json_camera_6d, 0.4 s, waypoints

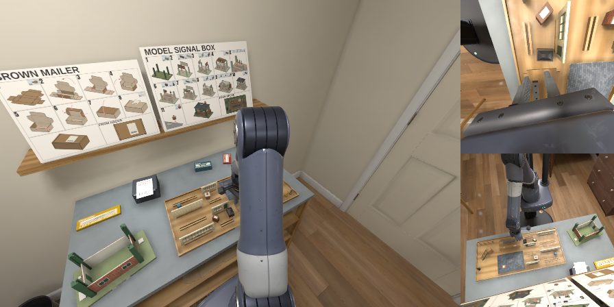R 41 235 792, -1 79 61, -65 -47 59, 30. Base. Camera 755, 0 -79 -62
{"arm": {"position": [0.041, 0.235, 0.792], "rotation": [-0.756, 0.394, -0.523, -0.655, -0.467, 0.595], "gripper": 0.030}, "base": [0.000, 0.000, 0.000]}

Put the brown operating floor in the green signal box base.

{"arm": {"position": [0.111, 0.226, 0.822], "rotation": [-0.878, 0.296, -0.377, -0.480, -0.541, 0.691], "gripper": 0.030}, "base": [0.000, 0.000, 0.000]}
